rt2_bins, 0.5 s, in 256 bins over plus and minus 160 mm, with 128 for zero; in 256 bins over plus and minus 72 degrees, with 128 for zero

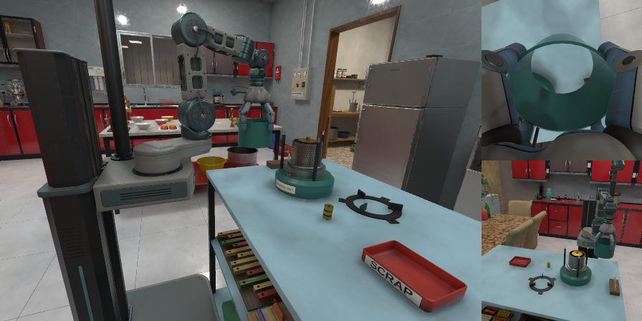R 465 144 236, 0 0 -100, 86 51 0, 139, tips 0 -79 158, 80 0 158, 0 80 158, -79 0 158. Base. Camera 72 -758 374, 33 90 -29, 94 -34 2

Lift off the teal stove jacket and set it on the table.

0 127 130 44 128 128 128 57 128 128 128 128 128 128 127 128 128 128 128 128 128 128 128
